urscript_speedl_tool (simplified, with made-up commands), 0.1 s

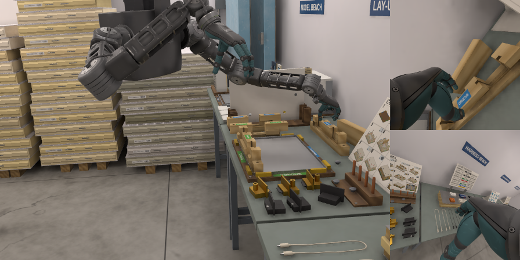R 97 173 1103, 0 100 0, 80 0 -60, 96, tips 15 -12 123, 21 106 124, 4 106 125, -13 107 122. L 612 537 1810, -1 92 40, -100 1 -3, 50, tips 15 -15 124, 24 -79 126, 6 -79 126, -10 -40 66. Base. Camera 657, -2 30 95, 100 6 0

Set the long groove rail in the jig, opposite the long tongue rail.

right: speedl(in_tool([0.000, 0.000, 0.000, 0.00, 0.00, 0.00]), a=5)
right: rq_move(0)
right: set_thumb([0.000, 0.000, 0.000])
right: set_index([0.000, 0.000, 0.000])
right: set_middle([0.000, 0.000, 0.000])
right: set_ring([0.000, 0.000, 0.000])
left: speedl(in_tool([0.026, -0.001, 0.069, 0.00, 0.00, 0.00]), a=5)
left: rq_move(122)
left: set_thumb([0.000, 0.000, 0.000])
left: set_index([0.000, 0.000, 0.000])
left: set_middle([0.000, 0.000, 0.000])
left: set_ring([0.000, 0.000, 0.000])
set_base([0.000, 0.000, 0.00])
